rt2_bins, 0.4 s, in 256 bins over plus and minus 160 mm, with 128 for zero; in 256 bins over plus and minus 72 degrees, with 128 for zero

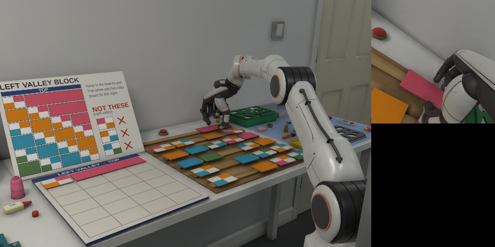R 813 -331 21, -2 -1 -100, 100 -5 -2, 34, tips 22 28 161, 22 104 162, 9 62 105, -14 57 94, -30 55 85. Base. Camera -243 666 479, 75 -60 -30, -62 -78 2

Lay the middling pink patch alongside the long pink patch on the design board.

0 128 129 121 128 128 128 209 130 133 123 130 123 123 128 128 128 128 128 128 128 128 128 128 128 128
